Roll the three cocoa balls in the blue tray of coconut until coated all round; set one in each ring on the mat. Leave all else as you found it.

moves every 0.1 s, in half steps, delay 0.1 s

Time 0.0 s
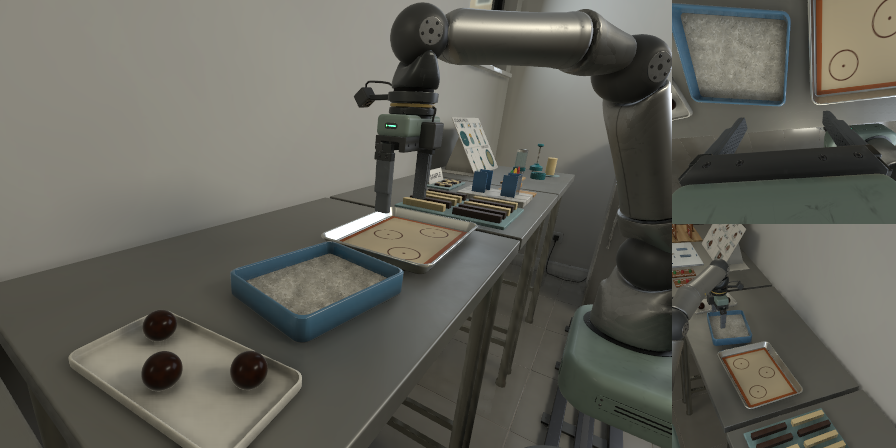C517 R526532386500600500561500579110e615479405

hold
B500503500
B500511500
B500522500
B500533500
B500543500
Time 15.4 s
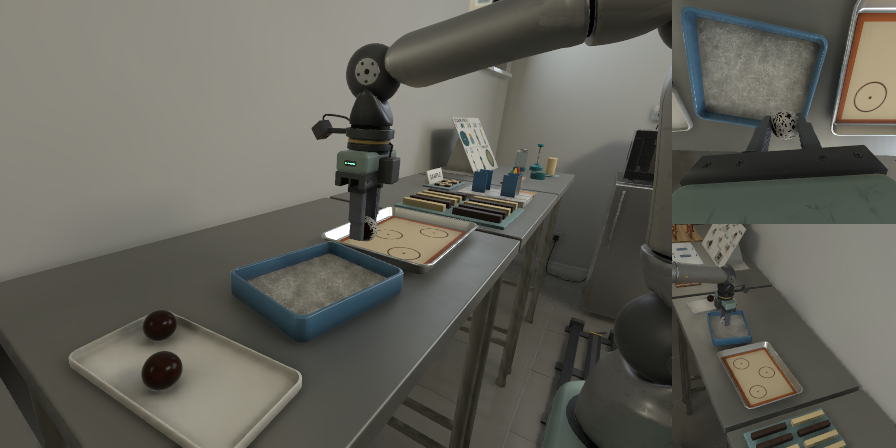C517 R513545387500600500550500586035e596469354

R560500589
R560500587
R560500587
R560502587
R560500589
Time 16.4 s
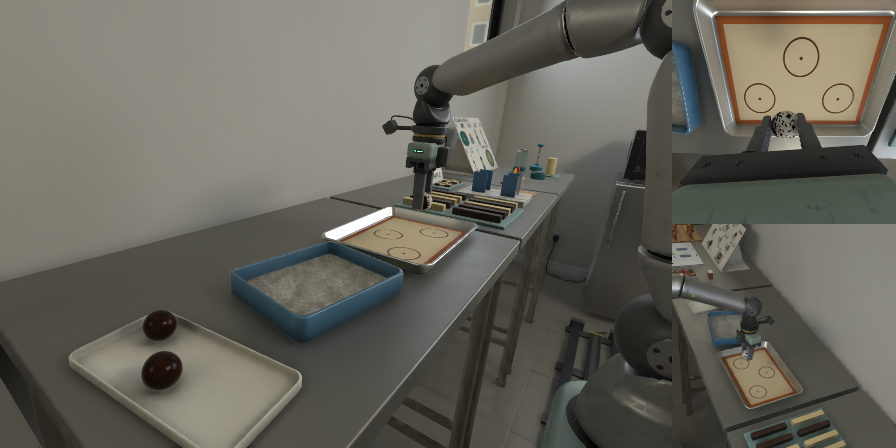C517 R547545437500600500550500586035e596469362

R559510585
R549516571
R536520552
R521522529
R508518512
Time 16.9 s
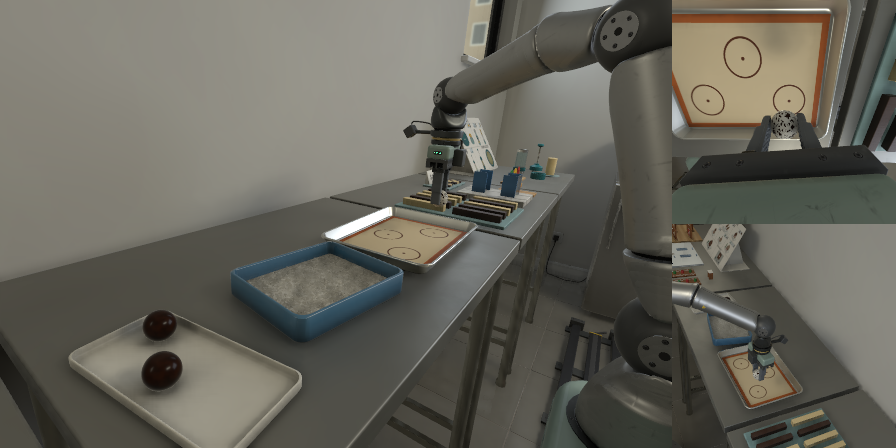C517 R562548457500600500550500586035e591473374

R503510503
hold
hold
hold
R494526500
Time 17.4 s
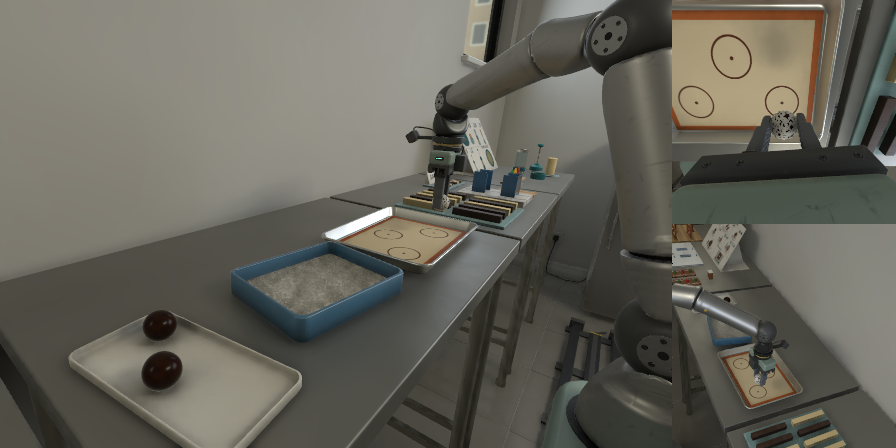C517 R563551459500600500550500586035e591473375

R489550499
R491558498
R495552497
R498536499
R500520500500500500517
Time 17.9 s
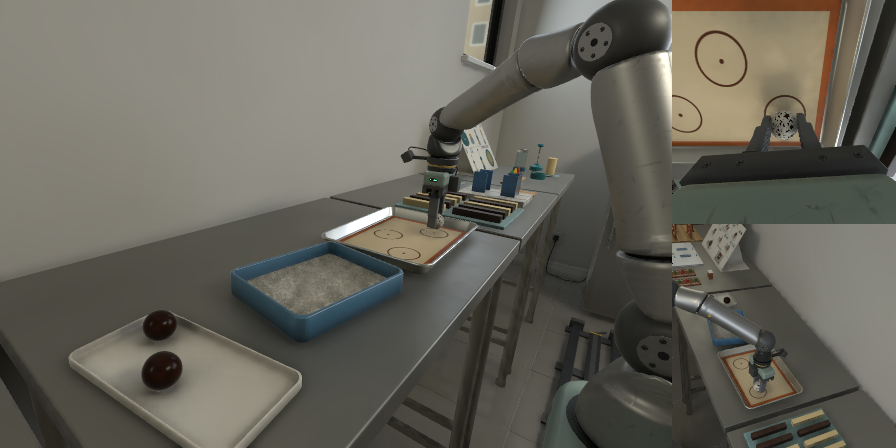C517 R561564458500600500550500586035e588474377

R500508500
R500504500
Re493500498
hold
R498500501
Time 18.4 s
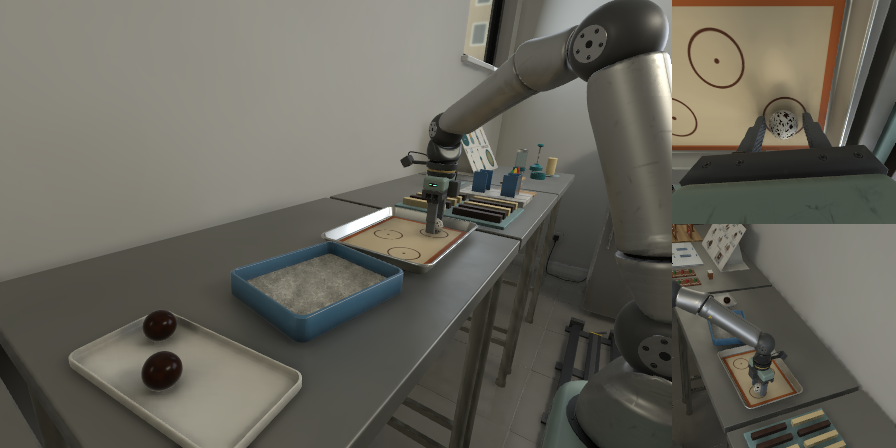C517 R561565458500600500550500586052e587475378

hold
hold
hold
R500474500
R499446498
R493422490500490500500
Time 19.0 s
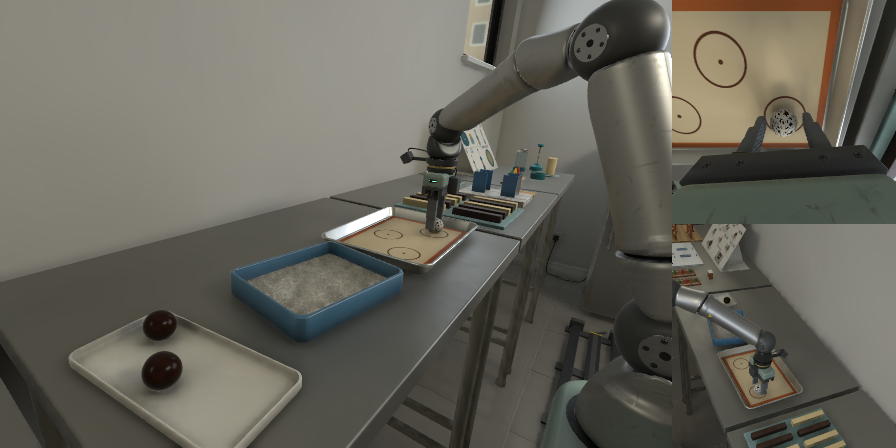C517 R561561458500600500550500586052e587474377

R481414476500480500500
R461434451500476500500
R444464426500476500500
R434486415500474500500
R434496415500476500500
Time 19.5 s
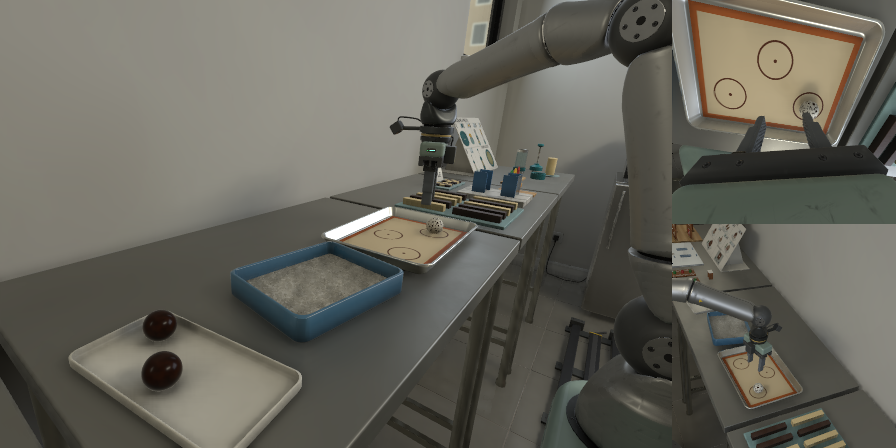C517 R553545448500600500535500594052e593471368

R434500415500476500500
R434500415498476501500
R434500415498476501500
R432500415500476500500
R432500413500474500500
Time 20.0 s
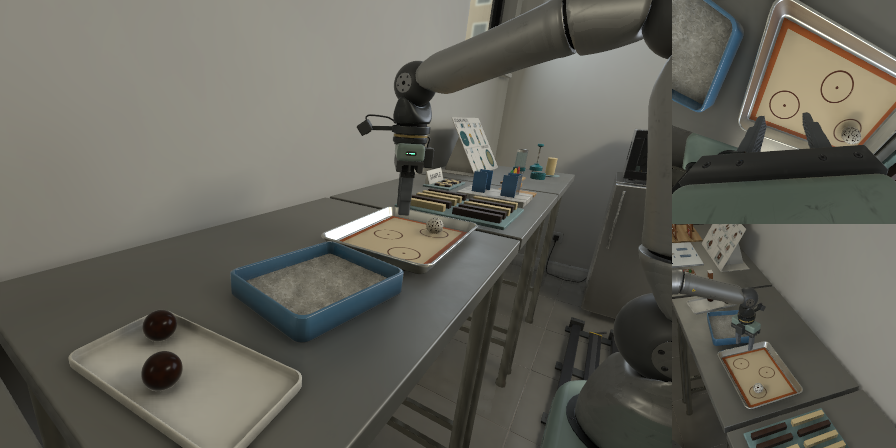C517 R532545422500600500510500600052e596469360

R432502415500474500500
R434500415498476501500
R434500415498476501500
R432500415500476500500
R432500415500476500500
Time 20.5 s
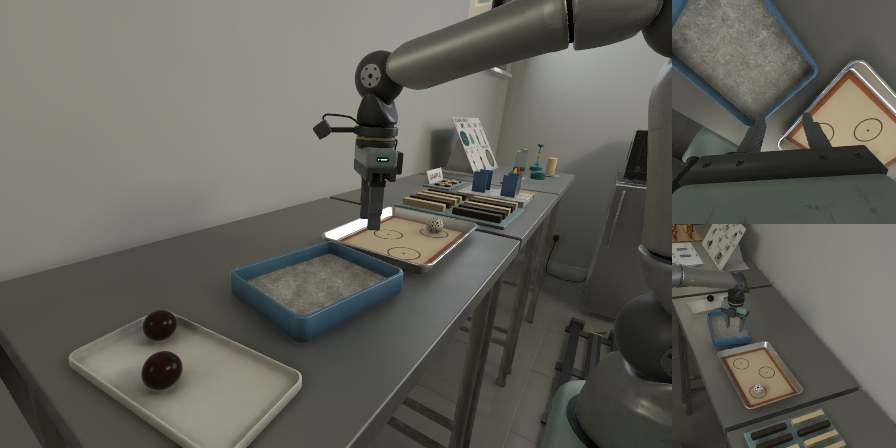C517 R514545398500600500485500599052e593469357

R434500413498476501500
R434500415498476501500
R434500415500476500500
R434502415500476500500
R432500415501474502500
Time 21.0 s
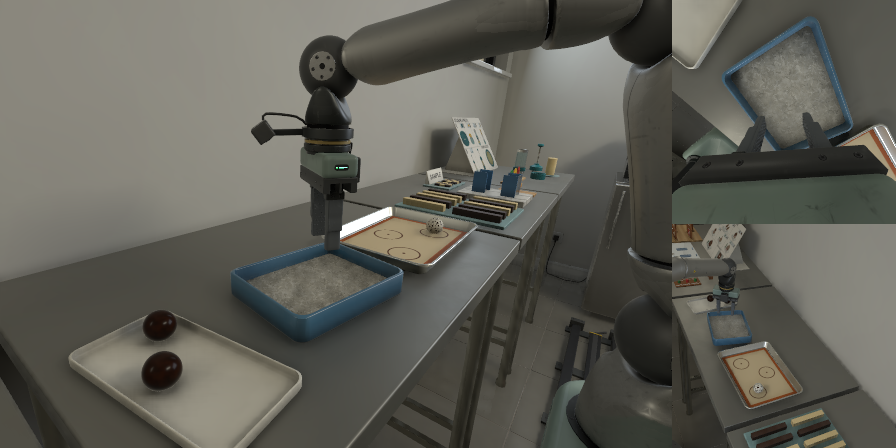C517 R497545376500600500465500594052e584471356

R432500415501476502500
R434500415498476501500
R434500415498476501500
R434500415500476500500
R432502415500476500500
